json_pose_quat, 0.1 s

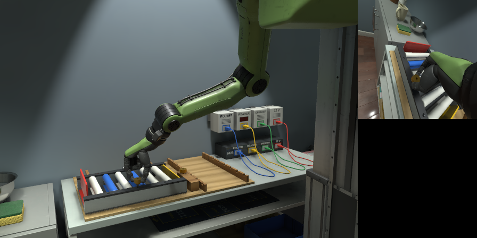R 348 -392 90, 0 0 -100, 82 -57 0, 10, tips 15 30 124, 16 65 125, 7 45 62, -10 43 55. Base. Camera 438 504 437, -24 -95 -18, -97 25 -3
{"arm": {"position": [0.348, -0.392, 0.090], "rotation": [0.001, -0.885, -0.466, 0.001], "gripper": 0.010, "thumb": [0.015, 0.030, 0.124], "index": [0.016, 0.065, 0.125], "middle": [0.007, 0.045, 0.062], "ring": [-0.010, 0.043, 0.055]}, "base": [0.000, 0.000, 0.000]}

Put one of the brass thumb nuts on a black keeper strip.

{"arm": {"position": [0.348, -0.392, 0.083], "rotation": [0.001, -0.882, -0.472, 0.001], "gripper": 0.000, "thumb": [0.016, 0.039, 0.121], "index": [0.016, 0.054, 0.122], "ring": [-0.010, 0.042, 0.056]}}
